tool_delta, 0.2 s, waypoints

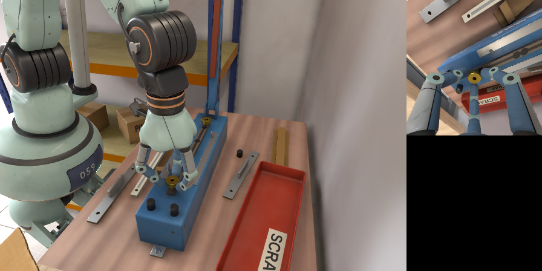R -56 347 389, 0 100 0, 95 0 30, 29, tips 0 -22 146, 20 12 147, -20 11 147. Base. Camera 453, 0 54 84, 100 -1 0

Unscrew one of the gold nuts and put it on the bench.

R500500500500500553499t500501500i500500500m500500500
